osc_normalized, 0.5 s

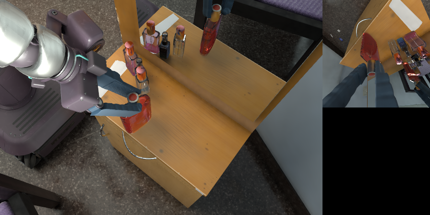R 646 140 149, 34 41 -85, -76 64 0, 25. Camera 876 -36 729, -25 31 -92, 78 63 0

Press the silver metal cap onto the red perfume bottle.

[-0.004, 0.001, 0.030, 0.000, 0.000, 0.000, 1.00]
